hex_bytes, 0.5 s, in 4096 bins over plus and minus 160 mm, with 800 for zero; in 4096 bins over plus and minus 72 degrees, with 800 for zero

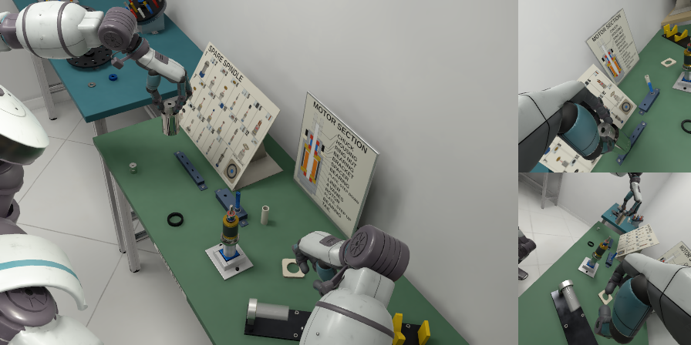R 176 924 613, -1 100 0, -50 -1 87, 12, tips 24 35 133, 26 81 135, 9 55 93. L -194 876 1142, 0 100 -1, -99 0 -12, 23, tips 21 -34 153, 35 -75 155, 9 -78 155. Base. Camera 1143, 5 70 71, 100 -7 0

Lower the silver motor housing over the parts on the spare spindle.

800800800800800800E4E800800800800800800800800800E1154F56D8028038D0EEC8067F37F4800800800800800800800800800
